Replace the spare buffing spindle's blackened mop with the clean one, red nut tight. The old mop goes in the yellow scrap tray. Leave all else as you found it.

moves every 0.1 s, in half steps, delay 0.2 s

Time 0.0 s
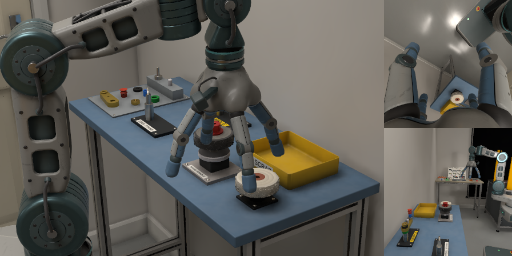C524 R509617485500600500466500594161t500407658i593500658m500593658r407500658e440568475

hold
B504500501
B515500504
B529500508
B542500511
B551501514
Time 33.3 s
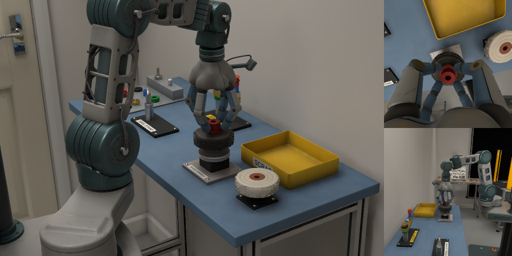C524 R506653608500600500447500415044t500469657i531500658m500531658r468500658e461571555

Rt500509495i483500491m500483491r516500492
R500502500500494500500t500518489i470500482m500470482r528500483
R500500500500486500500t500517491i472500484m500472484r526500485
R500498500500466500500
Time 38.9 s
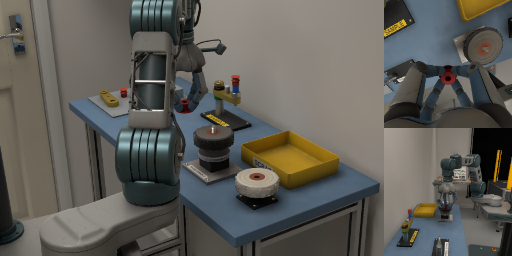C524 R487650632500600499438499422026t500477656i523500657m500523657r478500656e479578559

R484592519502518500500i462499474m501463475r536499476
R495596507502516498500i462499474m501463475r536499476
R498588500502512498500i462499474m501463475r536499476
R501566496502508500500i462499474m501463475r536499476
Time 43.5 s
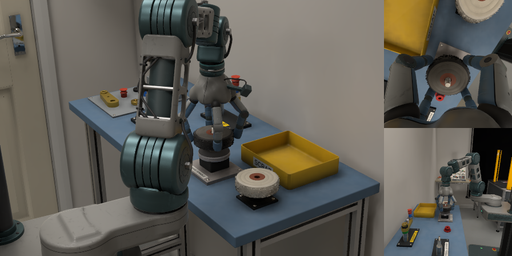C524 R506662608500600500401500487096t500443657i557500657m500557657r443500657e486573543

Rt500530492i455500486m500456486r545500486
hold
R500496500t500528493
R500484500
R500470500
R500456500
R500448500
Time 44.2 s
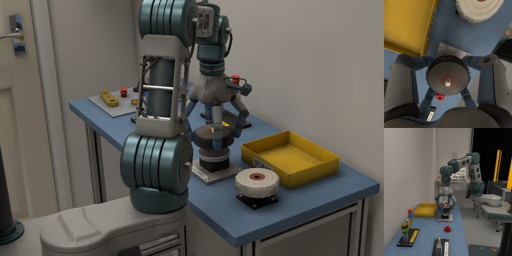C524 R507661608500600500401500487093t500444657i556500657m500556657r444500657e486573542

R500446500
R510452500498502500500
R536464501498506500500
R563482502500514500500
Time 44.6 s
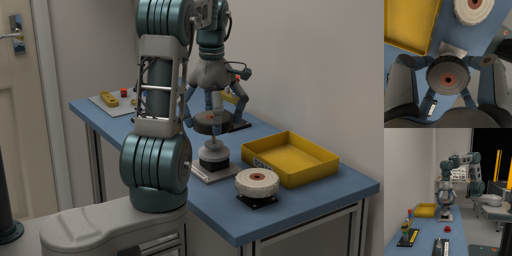C524 R506650608500600501401500487093t500444657i556500657m500556657r444500657e485572540

R587504502500518500500
R599520502500520500500
R603526503500522500500
R603526503500522500500
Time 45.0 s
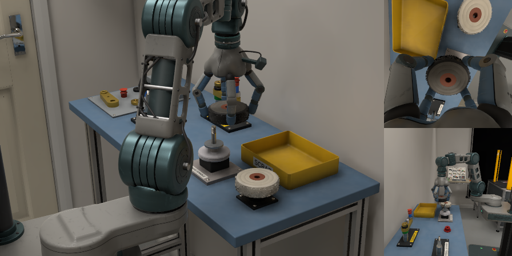C524 R518646608500600500400500496093t500444657i556500657m500556657r444500657e489574543

R603526505500522498500
R597532506500520498500
R577548504502520498500
R555558502502516498500
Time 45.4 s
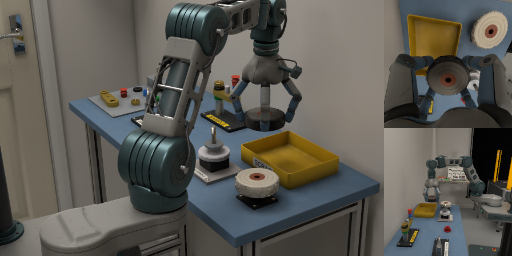C524 R541652609499600499401499512093t500444657i556500657m500556657r444500657e500581550

R526550501500510498500
R508532501500506498500
hold
R500502500
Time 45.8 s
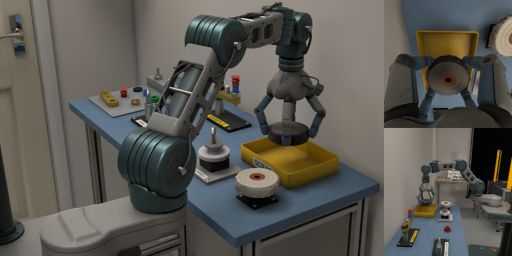C524 R553662610499600500403499523093t500444657i556500657m500556657r444500657e508588555

hold
hold
R498510500
R500524500
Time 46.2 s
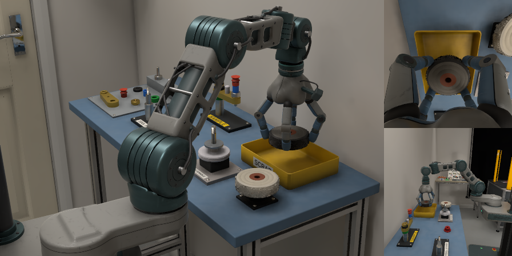C524 R553664610500600500403500524093t500444657i556500657m500556657r444500657e508588555

R500544500
R500556500
R498554498
R500540500
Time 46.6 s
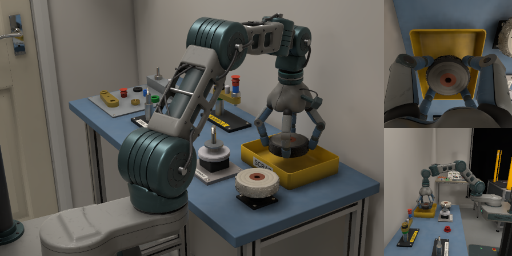C524 R553671610500600500403500524093t500444657i556500657m500556657r444500657e508589555

R500528500
R500518500
hold
R500502498
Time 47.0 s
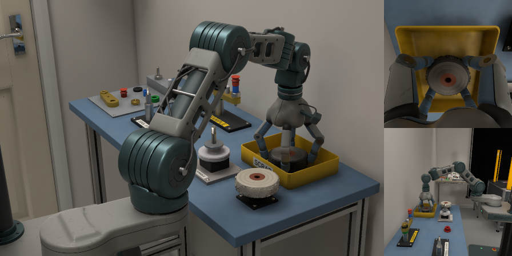C524 R553679610500600500403500524093t500444657i556500657m500556657r444500657e510591557

hold
hold
R500502498500496500500t500514498i477500496m500477496r523500496
R500502500500494500500t500499500i501500500m500499500r501500500
R500500500t500498500i502500500m500502500r498500500
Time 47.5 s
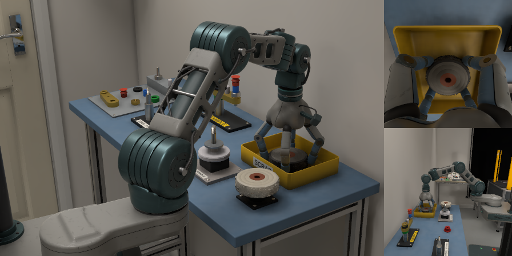C524 R553680610500600500403500524093t500444657i556500657m500556657r444500657e510591556

R500498500t500496500i504500500m500504500r496500500
R500490500t500491500i509500500m500510500r490500500
R500478500t500491500i509500500r490500500
R500456500t500495500i506500500m500506500r494500500
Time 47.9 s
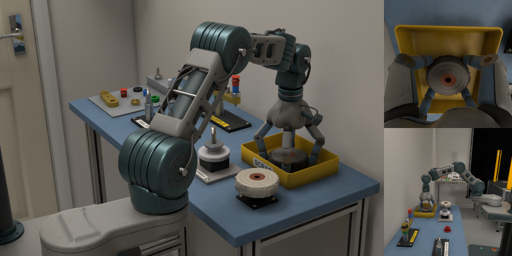C524 R553680610500600500402500522099t500441657i559500657m500559657r441500657e510591556

R498436498i502500500m500502500
R490422486t500500501
R481422470
R470446445
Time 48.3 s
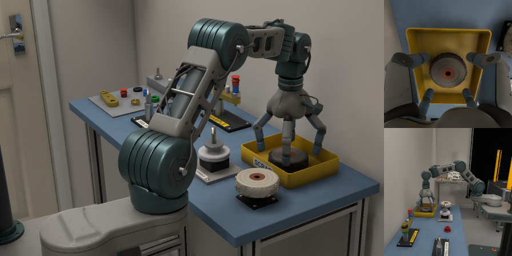C524 R553671610500600500402500522115t500433657i567500657m500567657r433500657e509589555

R457476427
R451494415498502500500
R449500415
R449502415500502502500
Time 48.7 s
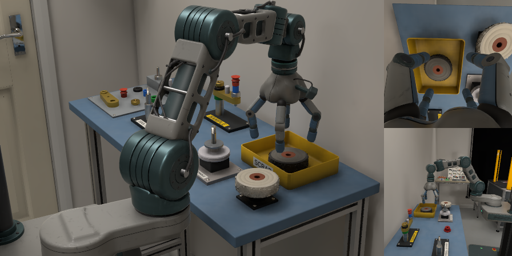C524 R547660599500600501402500522115t500433658i567500657m500567657r433500657e502579544

R449504415
R452506420500502502500
R458508429
R472512452
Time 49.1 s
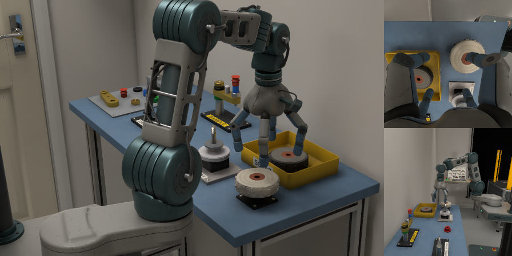C524 R536660581501600501403501523115t500433658i567500657m500567657r433500657e493571527

R485516473
R494512491
hold
R500500500
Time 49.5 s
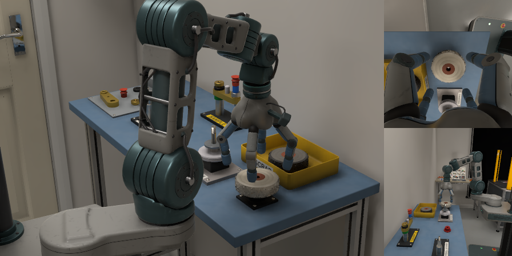C524 R529662570501600501403500524115t500433658i567500657m500567657r433500657e488569517

hold
R502502500
R502510500
R504520499
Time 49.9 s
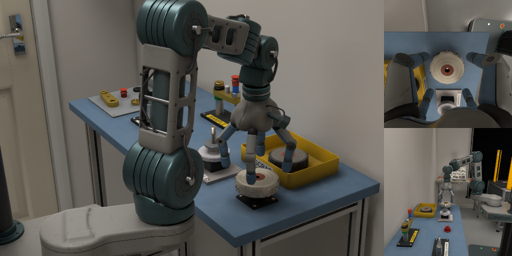C524 R529663570500600500403500524115t500433658i567500657m500567657r433500657e488569517

R504532499
R502540498
R500538500
R500528500
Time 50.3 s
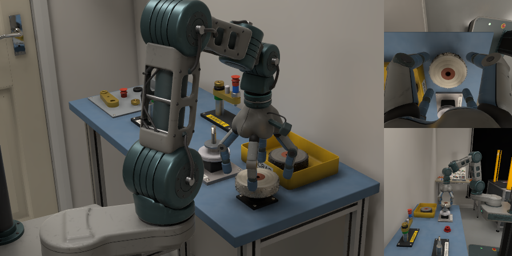C524 R530668570500600500403500524115t500433658i567500657m500567657r433500657e490570519

hold
hold
R500500500
hold
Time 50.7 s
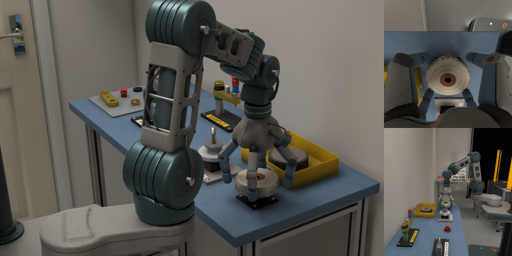C524 R530673570500600500403500524115t500433658i567500657m500567657r433500657e492570521

R500500500t500505500i494500500m500494500r506500500
Rt500511500i488500500m500488500r512500500
Rt500511500i488500500m500488500r512500500
Rt500501500i499500500m500499500r501500500
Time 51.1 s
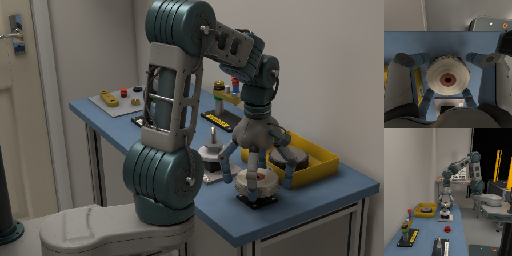C524 R530673570500600500403500524109t500436658i564500657m500564658r436500657e492570521

Rt500507499i487500499m500488499r513500499
Rt500519496i470500494m500470494r530500494
Rt500530492i455500486m500455486r545500486
Rt500529493r545500486
R500498500i456500486m500456486
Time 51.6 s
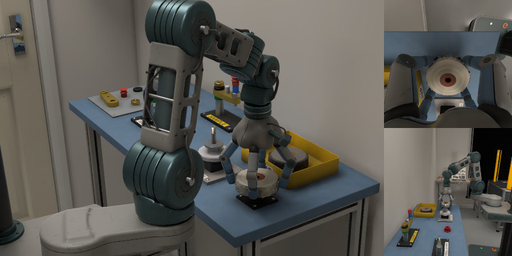C524 R530673570500600500403500524094t500444657i556500657m500557658r443500657e492570521

R500488500
R500478500
R500464500
R500452500
R500438500
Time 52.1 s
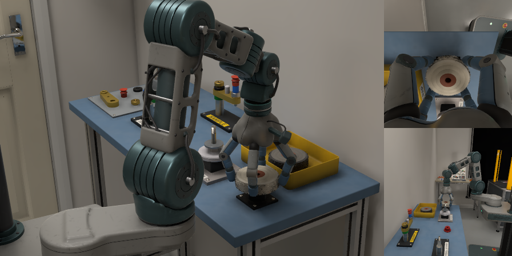C524 R530671570500600500403500524093t500444657i556500657m500556657r444500657e491570520

R497426504
R488418518
R479420537
R466442559
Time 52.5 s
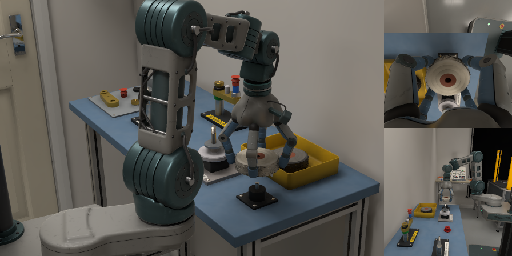C524 R530658570500600501403500524093t500444657i556500657m500556657r444500657e487569516

R455468575
R450488584
R447496586
R447500586
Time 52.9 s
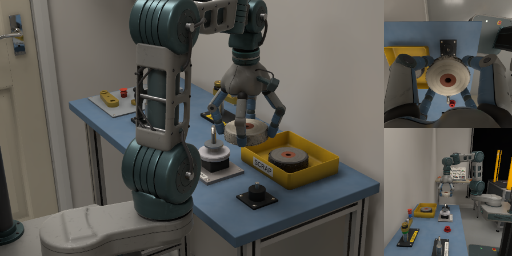C524 R523645581500600500403500524093t500444657i556500657m500556657r444500657e485569520

R450502584
R455506575
R462510560
R477514536
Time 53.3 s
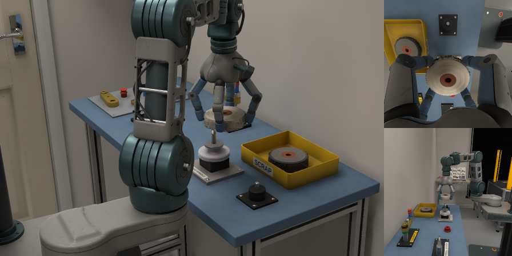C524 R512645599500600500403500524093t500444657i556500657m500556657r444500657e484570534

R489518516
R497514504
R500504500500500500500
hold
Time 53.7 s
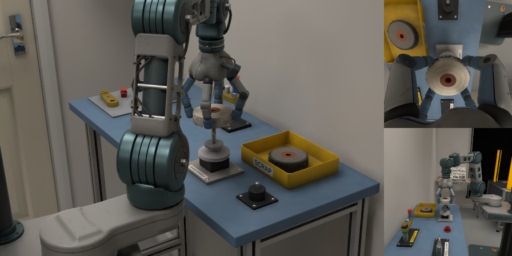C524 R506648608500600500403500524093t500444657i556500657m500556657r444500657e483572541

hold
R500502498
R500506498
R500512498
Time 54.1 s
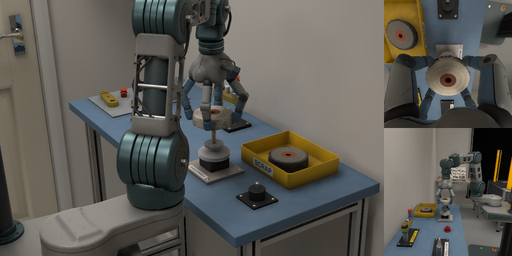C524 R506649608500600500403500524093t500444657i556500657m500556657r444500657e483572541

R502516498
R502526498
R500536500
R500540500
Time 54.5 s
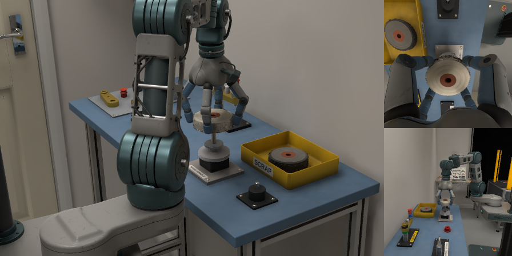C524 R507651608500600500403500524093t500444657i556500657m500556657r444500657e483572541

R500538500
R500530500
R500520500
R500510500
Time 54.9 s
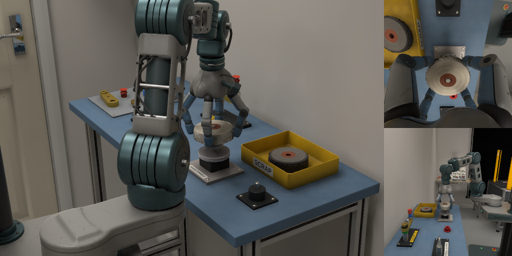C524 R507659608500600500403500524093t500444657i556500657m500556657r444500657e484573543

hold
hold
R500502500500498500500t500514498i477500496m500477496r523500496
R500500500500494500500t500501500i499500500m500500501r499500500
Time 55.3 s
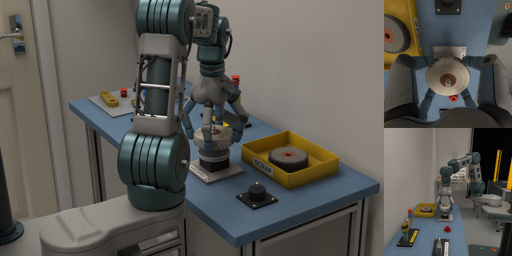C524 R507662608500600500403500524093t500444657i556500657m500556657r444500657e485573544

Rt500498500i502500500m500502500r498500500
R500498500t500496500i504500500m500504500r496500500
R500490500t500495500i505500500m500505499r495500500
R500474500t500495500i505500500
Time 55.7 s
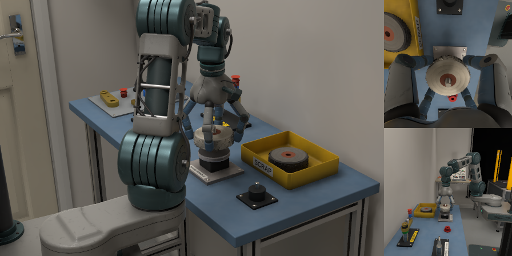C524 R507662608500600500402500522098t500442657i558500657m500559658r441500657e485573544

R500452498t500498501i503500500m500502500r498500500
R495434503500498500500i501500500
R476442528500488500500
R455460557498476500500
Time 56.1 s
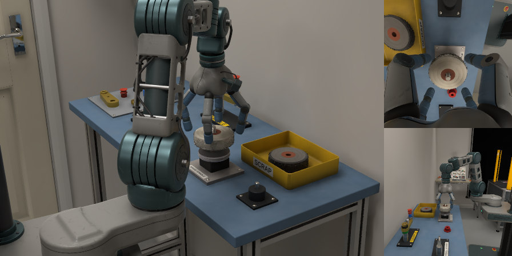C524 R507655608500600500402500521107t500437657i563500657m500563657r437500657e484572542

R437484576498468500500
R429500582500464500500
R429508584500464500500
R431514585500464500500
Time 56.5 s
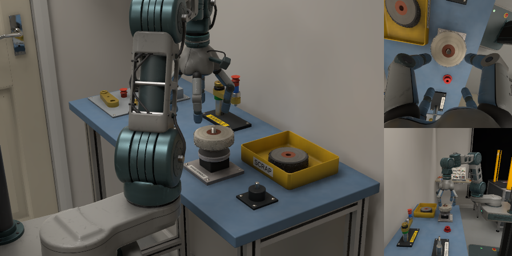C524 R496647620500600500400500503106t500438658i563500657m500563657r437500657e481573549

R442540572502464500500
R455568553502468500500
R476588528502474500500
R490592510502482500500
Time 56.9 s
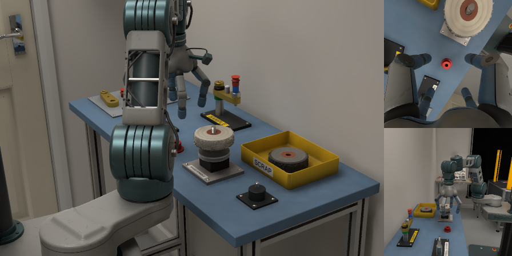C524 R483654637500600499403500477106t500438658i563500657m500563657r437500657e475579564

R500572500502488500500
R503546496502494500500
R502522498
R502506498
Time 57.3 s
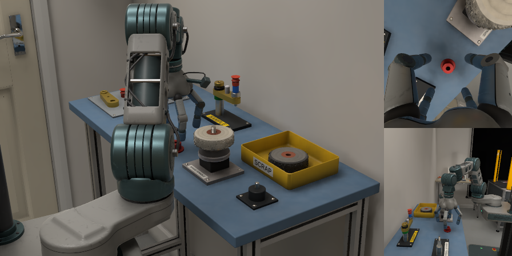C524 R481670639500600499406500465106t500438658i563500657m500563657r437500657e475584571

hold
R500500498500500500500
R500504500t500505500i494500500m500494500r506500500
R500518500t500512500i488500500m500488500r512500500
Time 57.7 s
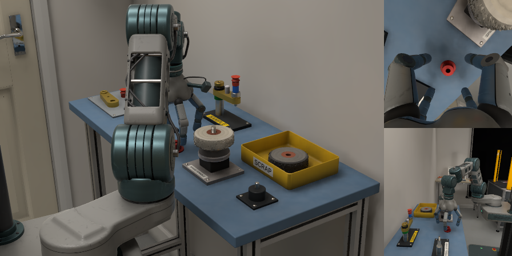C524 R481672639500600500407500464106t500438658i563500657m500563657r437500657e475584571

R500532498t500511500i488500500m500488500r512500500
R500540498t500512500i488500500m500488500r512500500
R500538500t500512500i488500500m500488500r512500500
R500524500t500513500i488500500m500488500r512500500
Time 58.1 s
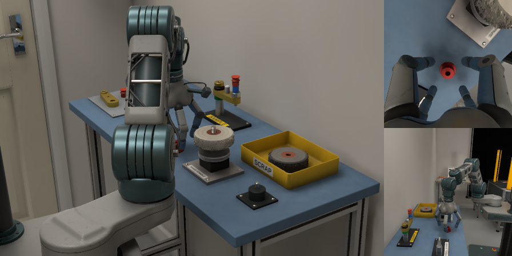C524 R481677639500600500407500464084t500449658i552500657m500552658r448500657e475585572

Rt500513500i488500500m500488500r512500500
Rt500513500i488500500m500488500r512500500
Rt500513500i488500500m500488500r512500500
R500500500t500513500i488500500m500487500r512500500
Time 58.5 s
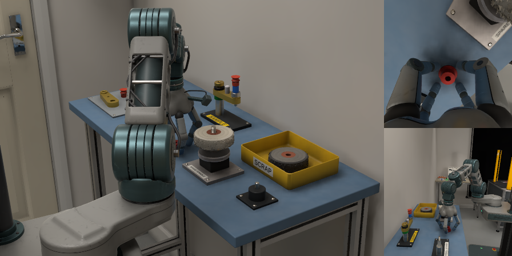C524 R481681639500600500407500464054t500465658i538500658m500538658r462500658e475586573

Rt500506500i488500500m500487500r512500500
Rt500501500i495500500m500494500r505500500
Rt500502499m500497499
Rt500513494i486500493m500484492r514500493
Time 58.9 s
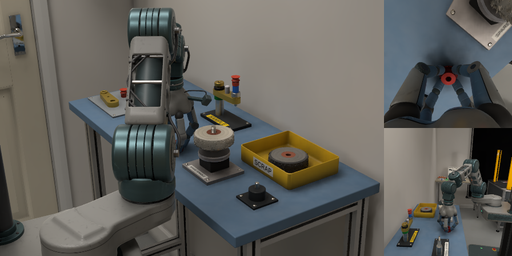C524 R481681639500600500407500464031t500477659i525500658m500526659r475500658e475586573

R500498500t500521490i473500485m500471484r527500485
R500486500500498500500t500524487i467500480m500465479r533500480
R500468500500496500500
R500442500500488500500m500465479
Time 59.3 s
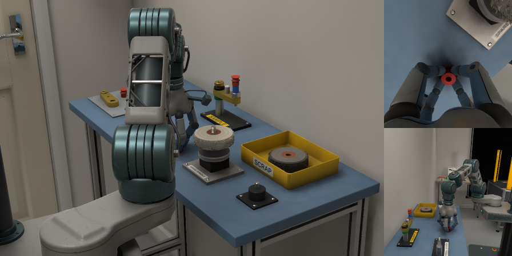C524 R481681639500600500407500464028t500479657i523500657m500525658r477500657e475586573

R500418498500480500500
R502400498500474500500
R505396495500472500500
R516406481500468500500
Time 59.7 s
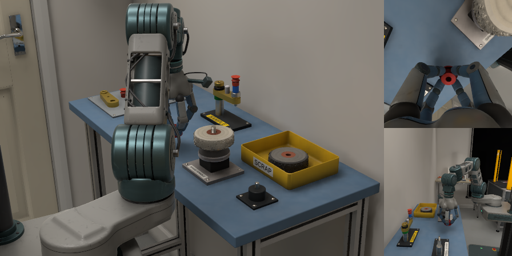C524 R481667639500600500411500454027t500479657i523500657m500525658r477500657e475583570

R532424461498464500500
R550450440498464500500
R560476428500464500500
R569492417500466500500
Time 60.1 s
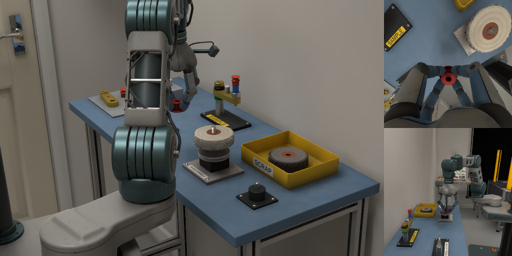C524 R486648633500600500425500434027t500479657i523500657m500525658r477500657e476579563

R569498417498468500500
R563502424498470502500
R553504435500472502500
R537512456500482500500
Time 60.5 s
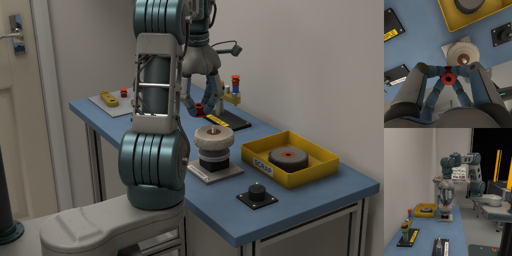C524 R500647616500600500443500418027t500479657i523500657m500525658r477500657e482574548

R519518477498492500500
R505514493498498500500
hold
hold
